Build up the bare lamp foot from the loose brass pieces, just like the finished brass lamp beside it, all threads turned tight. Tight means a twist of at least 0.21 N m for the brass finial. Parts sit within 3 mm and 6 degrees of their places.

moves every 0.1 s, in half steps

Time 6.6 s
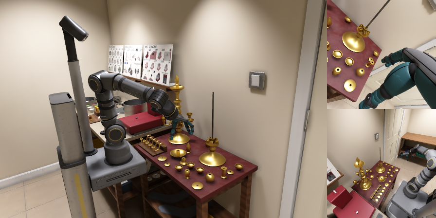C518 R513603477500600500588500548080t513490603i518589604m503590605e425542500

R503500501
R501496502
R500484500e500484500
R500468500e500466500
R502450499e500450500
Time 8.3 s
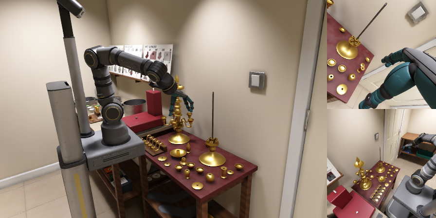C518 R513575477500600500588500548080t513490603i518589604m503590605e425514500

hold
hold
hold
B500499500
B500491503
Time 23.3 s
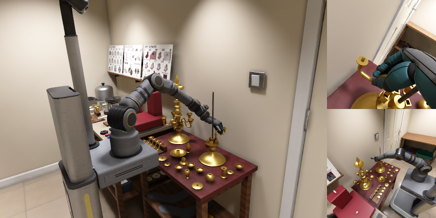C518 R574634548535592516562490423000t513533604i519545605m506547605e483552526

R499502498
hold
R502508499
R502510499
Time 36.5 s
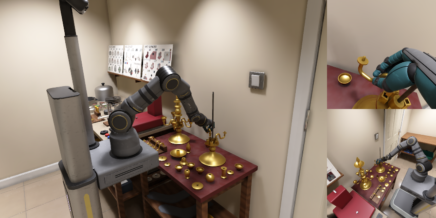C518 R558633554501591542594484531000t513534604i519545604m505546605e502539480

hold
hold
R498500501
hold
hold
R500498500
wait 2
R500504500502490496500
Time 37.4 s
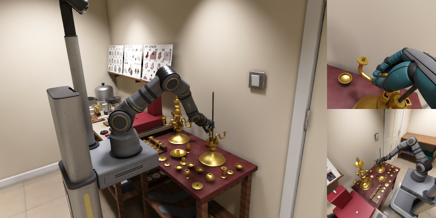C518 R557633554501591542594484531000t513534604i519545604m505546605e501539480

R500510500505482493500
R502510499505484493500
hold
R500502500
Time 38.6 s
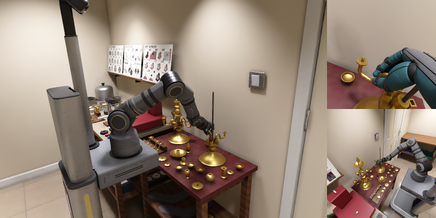C518 R557637554501590544590480539000t513534604i519545604m505547605e506545475

R501520497
R501520497
hold
hold
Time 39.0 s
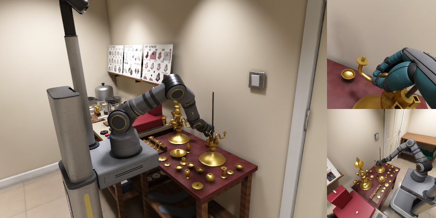C518 R557640554501590544590480539000t513534603i519545604m505546605e507548475

hold
R502500499t499505498m500497499
Rt499502500i500499500m500499500
Rt500499500i500501500m500501500
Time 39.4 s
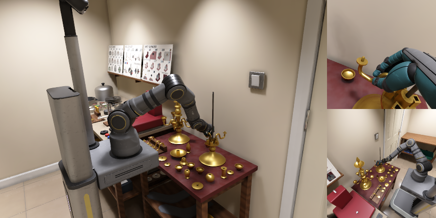C518 R558640554501590544590480539001t513533604i519546604m505547605e507548475

Rt500499500i500501500m500501500
Rt500498500i500502500m500502500
Rt500498500i500503500m500502500
R500500500t500497500i500504500m500504500
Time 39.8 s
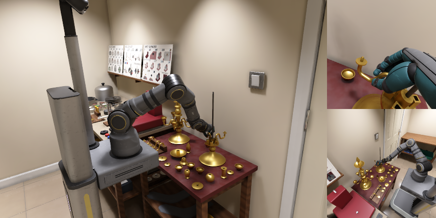C518 R558641554501590544590480538005t513531604i520549604m505549605e507548475

hold
Rt500497500
Rt500497500i500502500m500502500
Rt500497500
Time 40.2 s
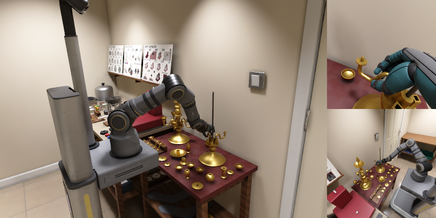C518 R558641554501590544590480538012t513527604i520552604m505553605e507548475

Ri500502500m501501500
Ri500501501
Rt500499501i500501501
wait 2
R499482505
R495464512
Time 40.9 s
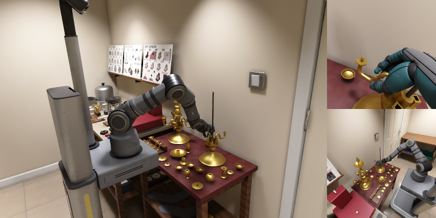C518 R558640554501590544590480538015t512525605i520553605m506553605e507547475

R487440521499496498500
R474430527499490498500
R439452531496472498500
R404486530495454496500
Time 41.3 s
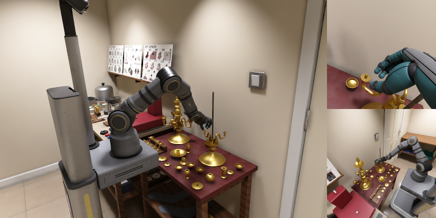C518 R553629558499590544587479544015t512525605i520553605m506553605e502539476

R379516527493438495500
R372524526493430492500
R368526528492428493500
R367526529493426492500
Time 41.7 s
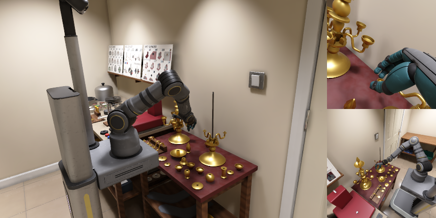C518 R530633563487592536562479576015t512525605i520553605m506553605e504543470

R368528531492426493500
R368528531493426492500
R369528537493428492500
R370526543494428494500
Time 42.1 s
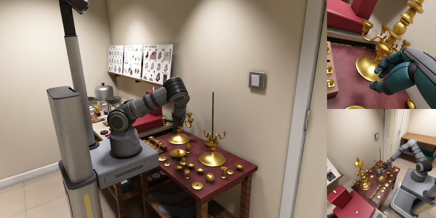C518 R506638569478595523522481596015t512525605i520553605m506553605e509551471

R372526551494430494500
R376526558493430492500
R381526570495432491500
R388526577498434492500
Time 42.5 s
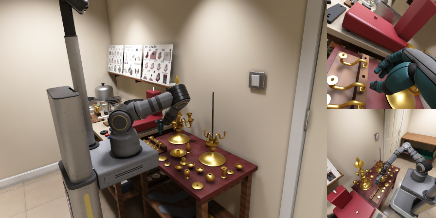C518 R483643579476597509478486596015t512525605i520553605m506553605e512560484

R400528579500440493500
R418530573500448493500
R445538553500466496500
R470540529501482497500
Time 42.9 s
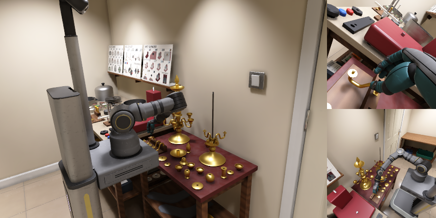C518 R468649592478598500447488584015t512525605i520553605m506553605e510573502

R491528508
R500512500
R502502499
hold
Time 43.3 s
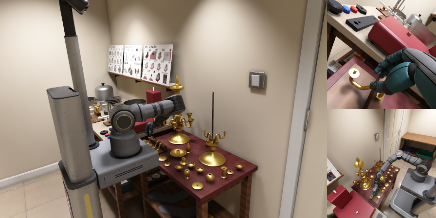C518 R467653593479598500444488582015t512525605i520553605m506553605e509576505

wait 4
R501498497
hold
hold
R502498499
hold
hold
R502512499
R502526499
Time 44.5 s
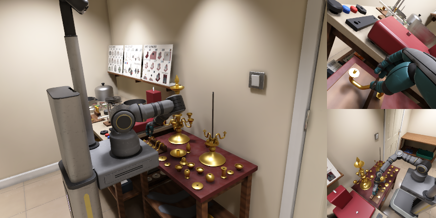C518 R467653593479598500445488582015t512525605i520553605m506553605e509576504

R499542498499500503500
R500548500
R499544498
R502534499
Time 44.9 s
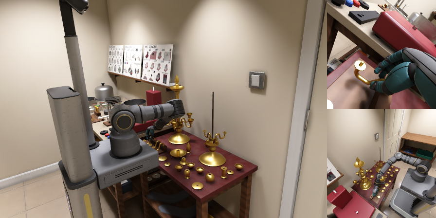C518 R467661593478597500445487582015t512525605i520553605m506553605e508582506

R501520497
hold
hold
hold
Rt500504500i500497500m500498500
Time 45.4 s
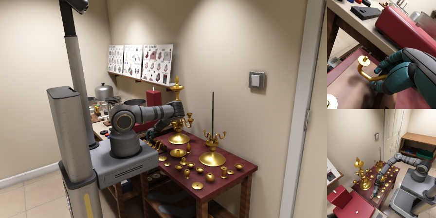C518 R467664593478597500445487582015t512525605i520553605m506553605e508584506

Rt500506500i500495500m500495500
Ri500495500
Rt500502499i500499500m499500500
Rt501505498i500498499m500499499
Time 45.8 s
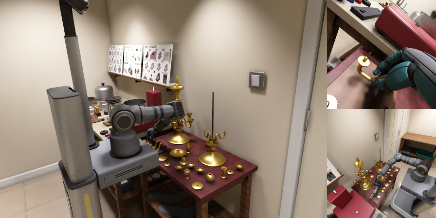C518 R467664593478597500445487582006t513531605i520549605m505550605e508584506

Rt500501500i500498500m500497500
hold
Rt500501500i500500499m500499500
Rt501506498i500498499m500499498
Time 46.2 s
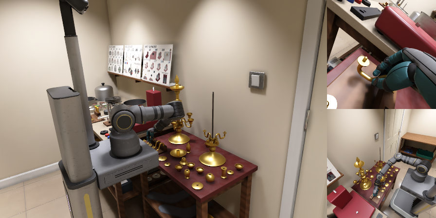C518 R467664593478597500445487582004t513532604i520547605m505549606e508584506

Rt501503499i500500499m500500499
R502498499t500503499i500499500m500498499
R502490499m500497499
R499480498
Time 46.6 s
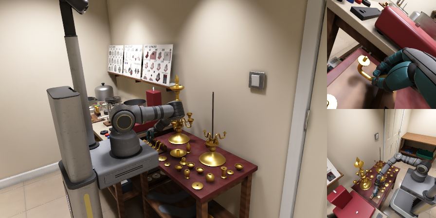C518 R467663593478597500445487582002t513533604i520546605m506550605e508584506

R499470498t500503499i500499500
R500466500
R502476499
R502486499
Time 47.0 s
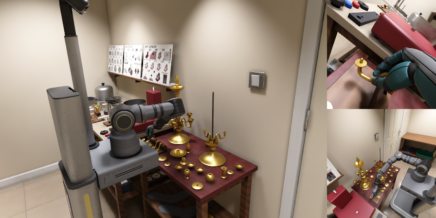C518 R467658593478598500445487582002t513533604i520546605m506549605e509580505

Rt500504499
Ri500499500m499496499
Rt500506498i499498499
R502496499t500507497i499497499m500495498
